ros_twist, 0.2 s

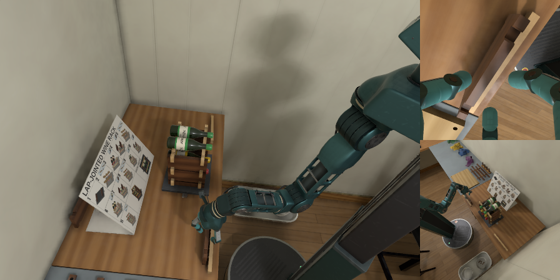R 271 347 113, 0 0 -100, -73 -68 0, 47, tips 0 -32 153, 28 16 152, -27 16 152. Base. Camera 18 706 1026, 47 -53 -71, -68 -73 10

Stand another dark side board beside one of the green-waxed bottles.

twist: {linear: {x: 0.002, y: 0.004, z: -0.116}, angular: {x: 0.04, y: -0.01, z: 0.00}}
gripper: {position: 0.038}
thumb: {thumb_x: 0.000, thumb_y: 0.020, thumb_z: 0.000}
index: {index_x: -0.015, index_y: -0.010, index_z: 0.000}
middle: {middle_x: 0.015, middle_y: -0.010, middle_z: 0.000}
cmd_vel: {linear: {x: 0.000, y: 0.000}, angular: {z: 0.00}}
